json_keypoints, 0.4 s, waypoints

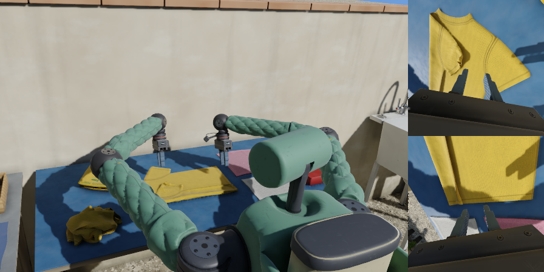R 843 -200 888, -34 0 -94, 94 2 -34, 34. L 931 107 887, -33 0 -94, 94 1 -33, 36. Base. Camera -525 526 1736, 83 -37 -41, -38 -92 5
{"right": {"points": [883.6, -199.8, 1000.9, 817.6, -200.2, 897.1, 868.8, -199.3, 878.8]}, "left": {"points": [970.8, 107.2, 1000.4, 957.4, 107.8, 877.9, 904.3, 107.2, 896.6]}, "base": [0.0, 0.0, 0.000]}

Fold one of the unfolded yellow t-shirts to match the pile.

{"right": {"points": [935.5, -198.9, 990.6, 907.6, -199.1, 870.8, 962.1, -198.1, 870.5]}, "left": {"points": [1017.6, 109.4, 988.4, 1045.8, 111.0, 868.4, 989.5, 110.3, 868.4]}}
